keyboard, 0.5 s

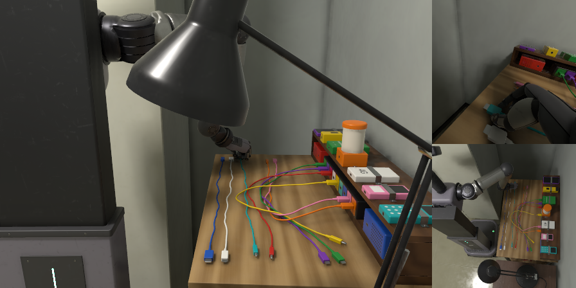R 82 380 1169, 6 81 59, 100 0 -9, 6, tips 14 25 105, 13 51 106, 5 36 62, -9 34 55. Base. Camera 392, 0 28 96, 100 1 0

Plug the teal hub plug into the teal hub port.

> d34 r58 s16 e19 x6 thumb 2 0 0 middle 0 0 -4 ring 0 0 -3
